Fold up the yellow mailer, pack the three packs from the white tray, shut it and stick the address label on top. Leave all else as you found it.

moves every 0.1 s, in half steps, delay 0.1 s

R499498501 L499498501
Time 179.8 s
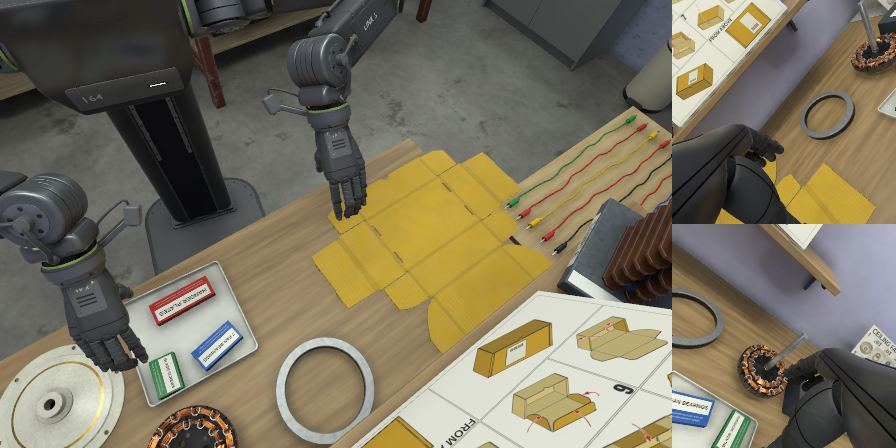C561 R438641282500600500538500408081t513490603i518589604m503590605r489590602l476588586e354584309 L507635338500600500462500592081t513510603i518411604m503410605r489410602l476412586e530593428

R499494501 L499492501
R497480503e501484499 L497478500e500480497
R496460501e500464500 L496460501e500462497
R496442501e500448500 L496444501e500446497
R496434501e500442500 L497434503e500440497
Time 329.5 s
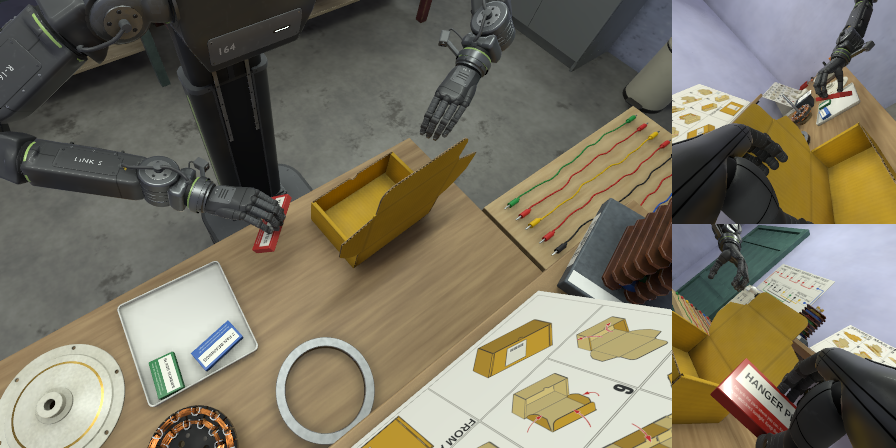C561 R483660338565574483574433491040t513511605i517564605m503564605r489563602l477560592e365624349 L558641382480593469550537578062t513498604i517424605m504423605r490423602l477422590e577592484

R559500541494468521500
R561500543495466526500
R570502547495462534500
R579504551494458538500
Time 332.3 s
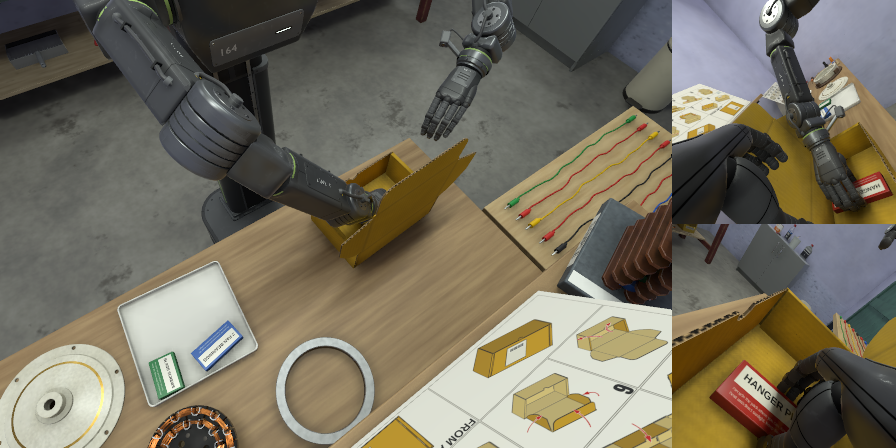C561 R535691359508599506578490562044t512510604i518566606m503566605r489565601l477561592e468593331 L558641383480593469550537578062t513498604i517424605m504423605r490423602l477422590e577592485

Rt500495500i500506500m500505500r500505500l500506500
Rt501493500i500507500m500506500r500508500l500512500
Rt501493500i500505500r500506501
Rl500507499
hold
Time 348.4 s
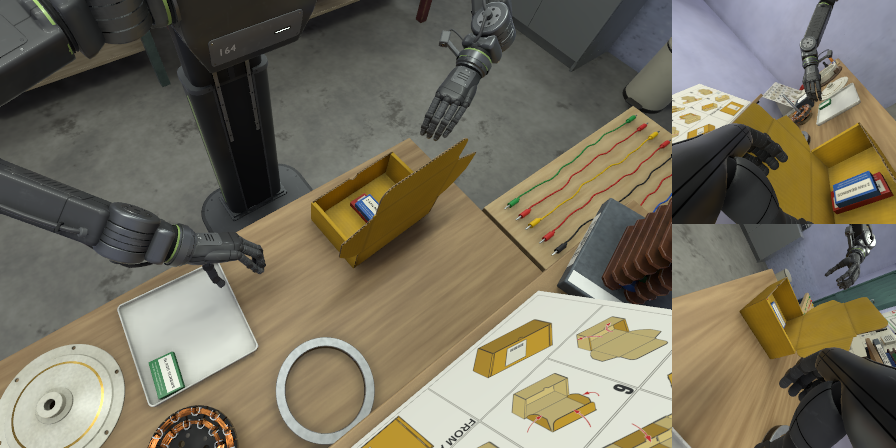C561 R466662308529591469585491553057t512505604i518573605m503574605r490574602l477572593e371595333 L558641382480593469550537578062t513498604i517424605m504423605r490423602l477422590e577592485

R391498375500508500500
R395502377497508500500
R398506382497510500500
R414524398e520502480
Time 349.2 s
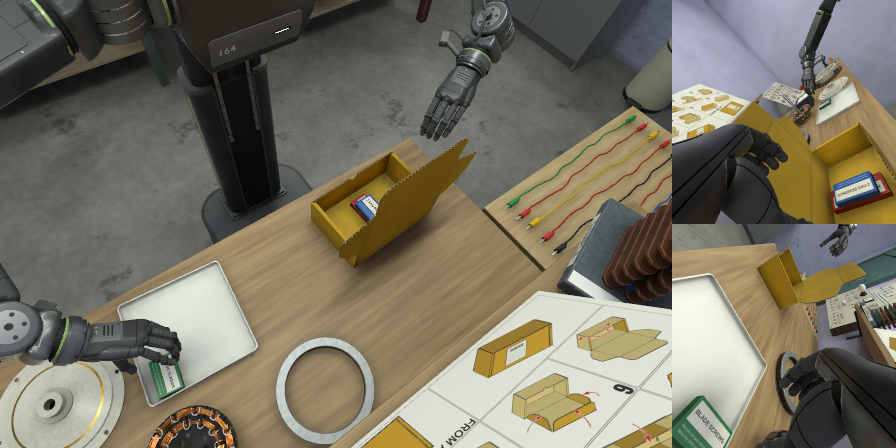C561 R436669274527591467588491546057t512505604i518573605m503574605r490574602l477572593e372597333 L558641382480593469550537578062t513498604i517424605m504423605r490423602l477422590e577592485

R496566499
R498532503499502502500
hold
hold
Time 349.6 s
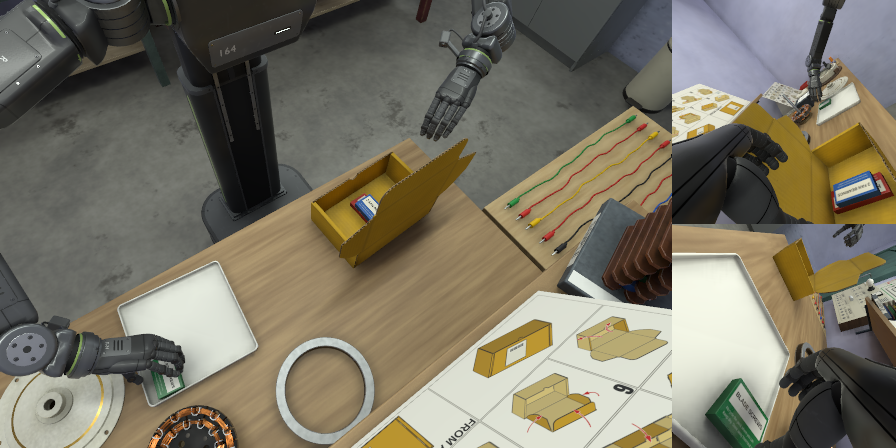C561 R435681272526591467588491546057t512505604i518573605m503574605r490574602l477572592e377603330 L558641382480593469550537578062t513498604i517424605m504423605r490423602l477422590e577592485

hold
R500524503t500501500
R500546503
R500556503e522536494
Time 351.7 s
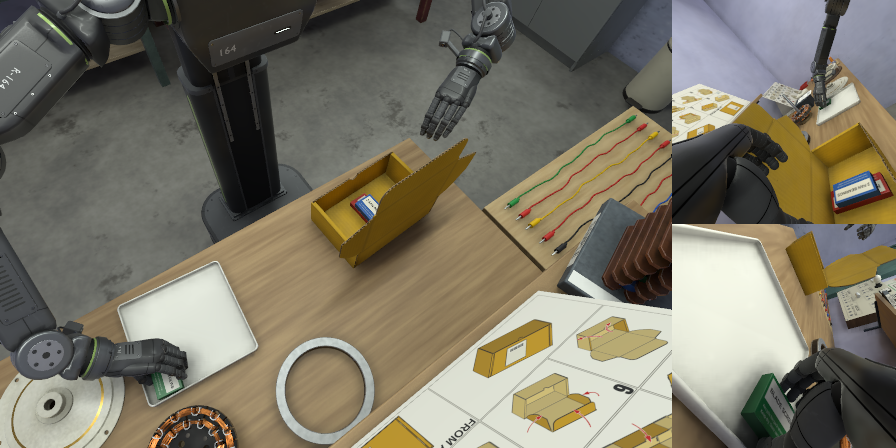C561 R435691273526591466589492545043t511510604i518564605m503565605r490561602l477573592e380610329 L558641382480593469550537578062t513498604i517424605m504423605r490423602l477422590e577592485

Rt503523496i500490498m500494499l500498500
Rt503522496i500488498m500492499r500498500
Rm500491498
Rt503519496i499488498m500492498l500498500
Rt503521496i499487498m500492498
hold
Rl500498500
hold
R500494500
R499470502e487492508
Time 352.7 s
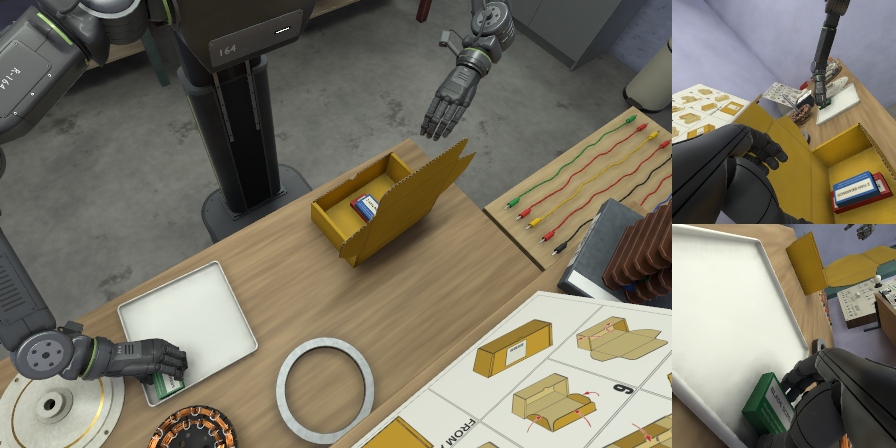C561 R435691273526591466589492545040t511512604i517564606m503565605r490558602l477568592e380610329 L558641382480593469550537578062t513498604i517424605m504423605r490423602l477422590e577592485

R499436502t502518497i500489498m500493499l500499500e472478514
R499398502t501515498i500491499m500494499
R501374506
R514372518500498500500t501518497i500490498l500499500
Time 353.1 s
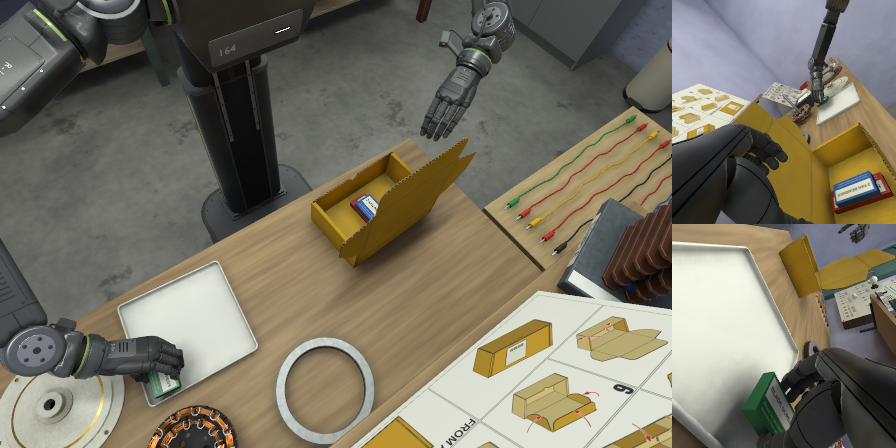C561 R435683273526591466589492545040t512512604i518565606m503565606r490558602l477567592e376606331 L558641382480593469550537578062t513498604i517424605m504423605r490423602l477422590e577592485

R530386537t501520496i500488497m501493498l500498500
R556420566500494500500t501522495m501492498
R577454594500494500500
R596480616500492500500i499488498l500498500
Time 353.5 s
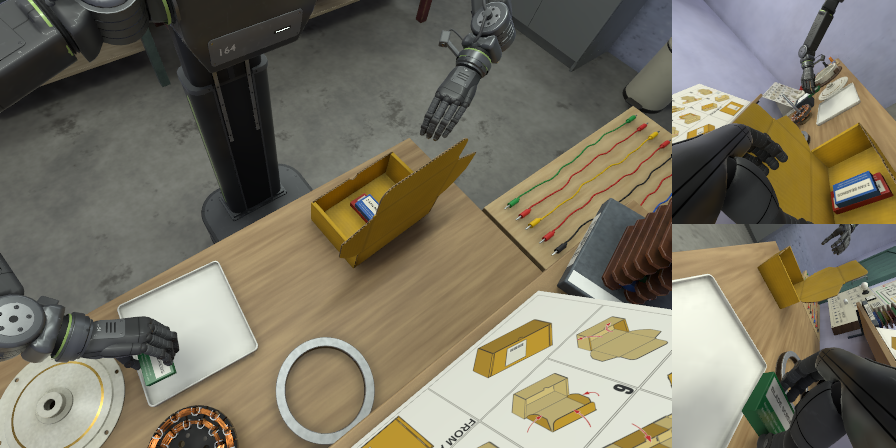C561 R439665277525591466588492546040t512512604i518564605m504565605r490558602l476565592e369599335 L558641382480593469550537578062t513498604i517424605m504423605r490423602l477422590e577592485

R603492626501492498500
R608496630501490498500
R608498633501490498500
R608498633501490498500t501521496l501498500e533510472
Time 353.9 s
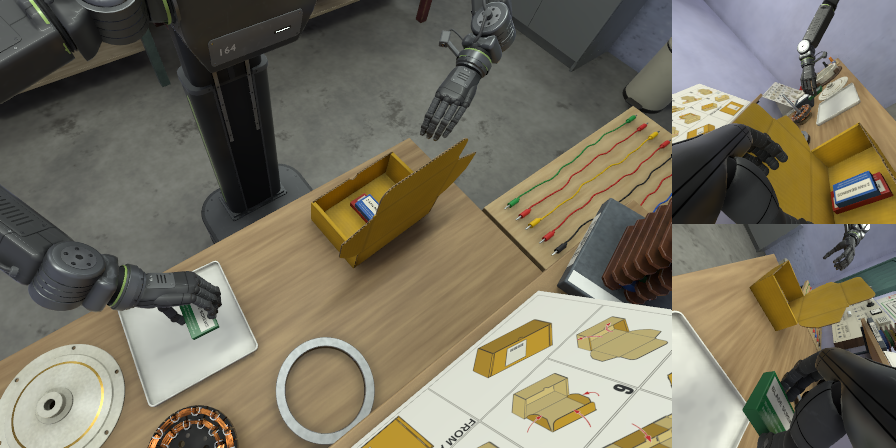C561 R455663296526591467586493550040t512513604i518565605m504565606r490558602l476563592e368598337 L558641382480593469550537578062t513498604i517424605m504423605r490423602l477422590e577592485

R608498633500490497500e543512465
R609496631500490497500e557516457
R611498629501492498500e575518449
R613498626501492498500e592530446
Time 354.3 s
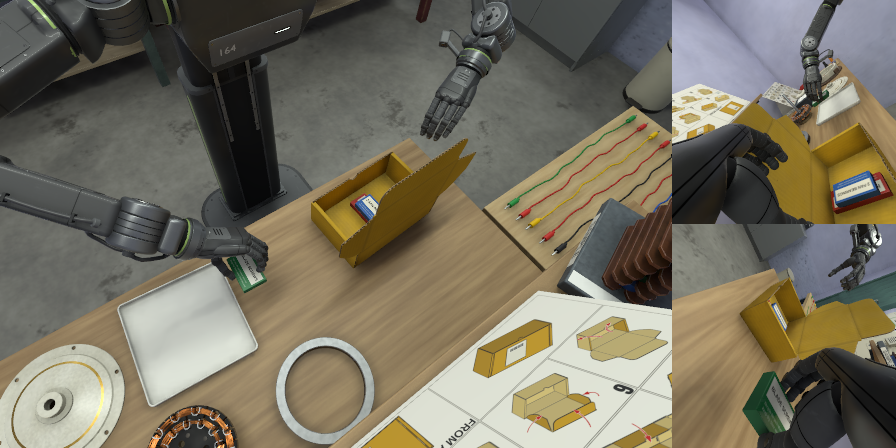C561 R473663316528591468584493554040t512513604i518565605m504565606r490558602l477562592e374600332 L558641382480593469550537578062t513498604i517424605m504423605r490423602l477422590e577592485

R615498623501492498500
R618500620
R620498617501494496500
R623500613
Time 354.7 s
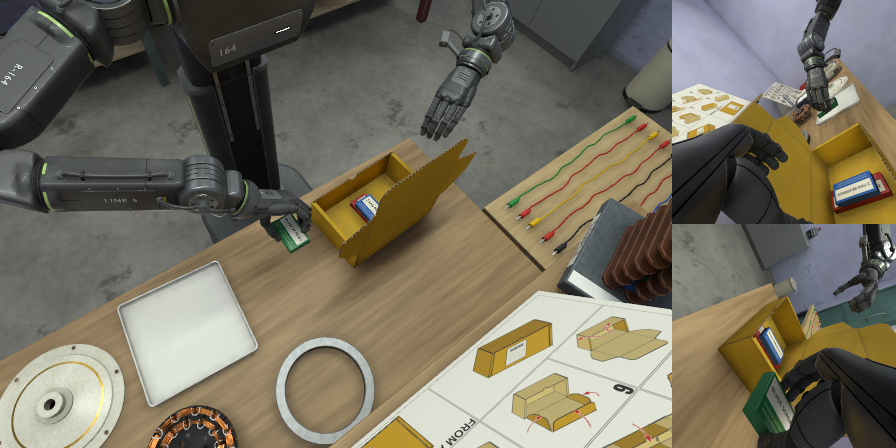C561 R492663336529591470581493558040t512513604i518565605m504565606r490558602l477562592e390606323 L558641382480593469550537578062t513498604i517424605m504423605r490423602l477422590e577592485

R625500613500496497500
R625500613501496498500
R625500607501496498500e665552513
R616506581
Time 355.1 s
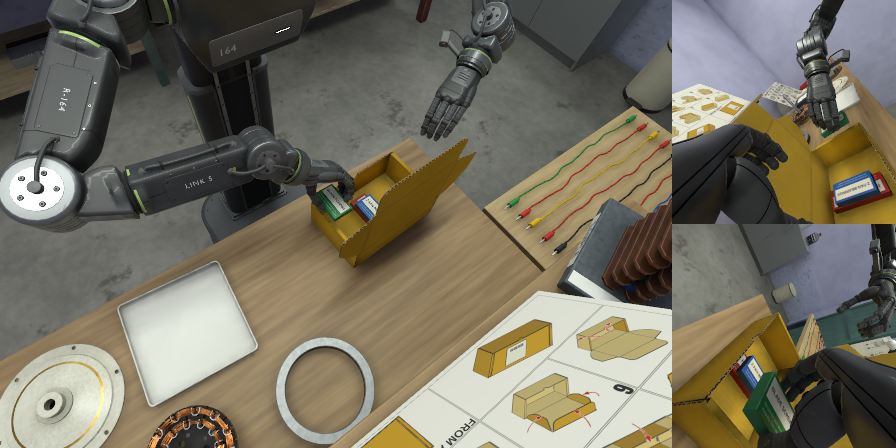C561 R512663354530591471579493560040t512513604i518565605m504565606r490558602l477562592e415617319 L558641382480593469550537578062t513498604i517424605m504423605r490423602l477422590e577592485

R605518546
R584538505498498499500
R561558475
R534578471
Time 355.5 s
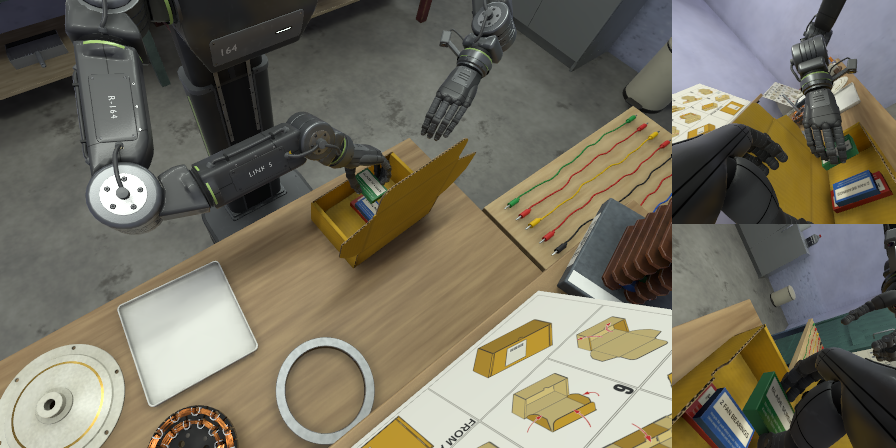C561 R530666363531591472579492561040t512513604i518565605m504565606r490558602l477562592e435623322 L558641383480593469550537578062t513498604i517424605m504423605r490423602l477422590e577592485

R515590479
R503586490
R498570496
R497544498
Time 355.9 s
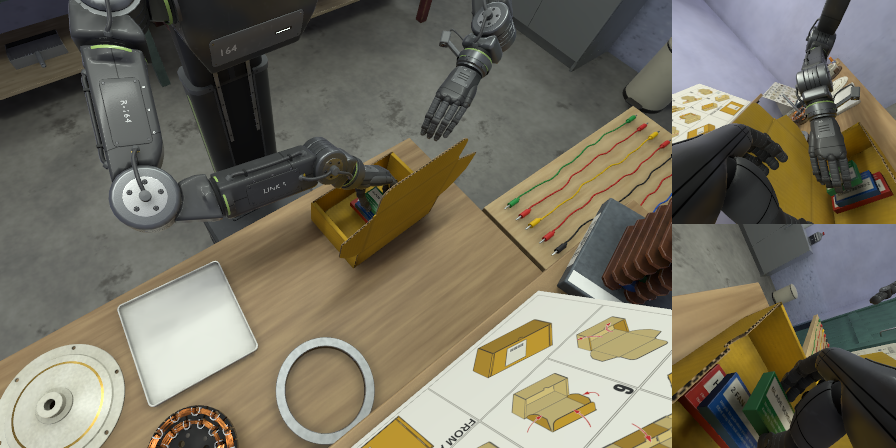C561 R535679360531591472578492562040t512513604i518565605m504565606r490558602l477562592e438628326 L558641382480593469550537578062t513498604i517424605m504423605r490423602l477422590e577592485

hold
Rt500518496i500489498m500493498l500499500
Rt500515498i500491499m500494499
Rt501517497i500490498m500493498
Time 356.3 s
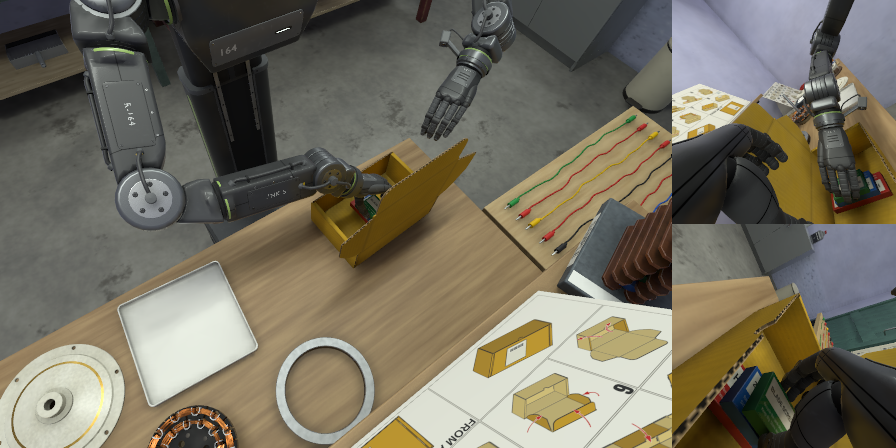C561 R535684360532590472578492562040t511513604i518565605m503566605r490558602l477561592e437631327 L558641383480593469550537578062t513498604i517424605m504423605r490423602l477422590e577592485

Rt501519496i500488498m500492498
Rt501510499i500494499m500496499
Rt500501500i500501500m500500501
Rt500499500m500501500r500501500l500501500
Rt500498500i500502500m500502500r500502500l500502500
Rt500498500i500502500m500502500r500503500l500504500
Rt500497500i500503500m500503500r500504500l500504500
Rt501493500i500508500m500508500r500511500l500512500
Rt501492500i500508500r500519500l500514499
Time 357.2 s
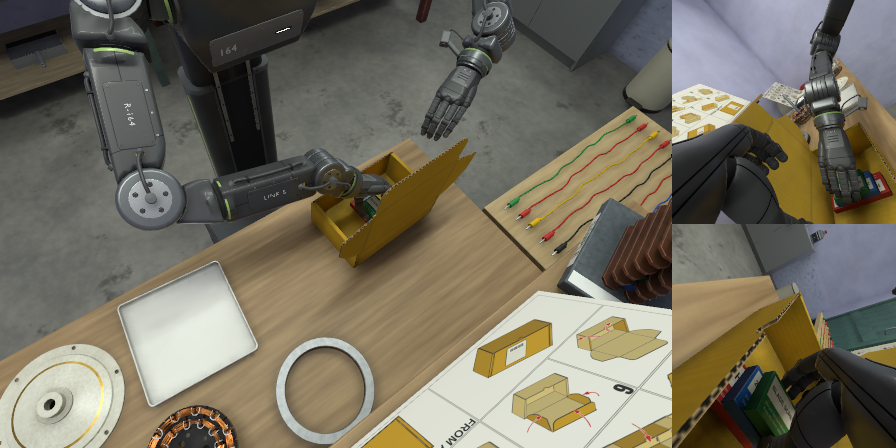C561 R535684360531591471578492562047t511510604i518568605m503569606r490561602l477564592e437631327 L558641382480593469550537578062t513498604i517424605m504423605r490423602l477422590e577592485

Rr500518499
Rt501497500r500509499
Rr500501500
hold
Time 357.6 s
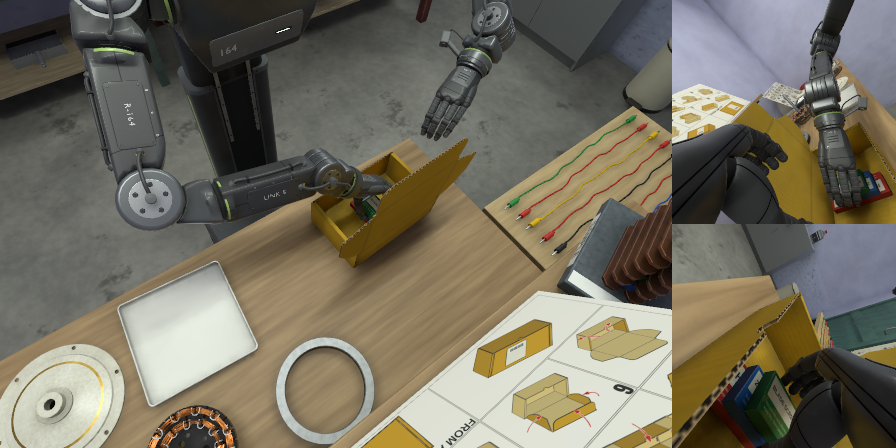C561 R535684360531591472578492562061t512502604i518576605m503576606r490579602l477578591e437631327 L558641382480593469550537578062t513498604i517424605m504423605r490423602l477422590e577592485

hold
R497498500r500499500
R497488500
R497474500
R492448507
R483422520
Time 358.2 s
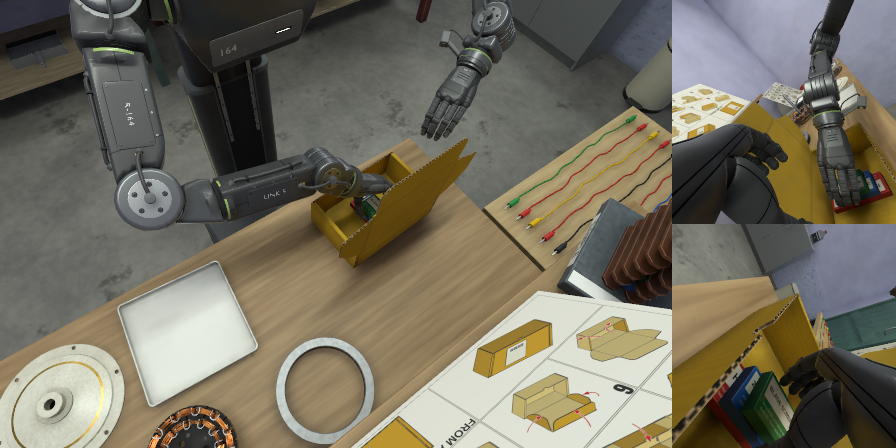C561 R535683360531591471578492562062t512502604i518576605m503576606r490577602l477578591e437630327 L558641382480593469550537578062t513498604i517424605m504423605r490423602l477422590e577592485

R467404531503500500500
R448402536503502500500e475462477
R428410519508506499500
R410424488514510498500
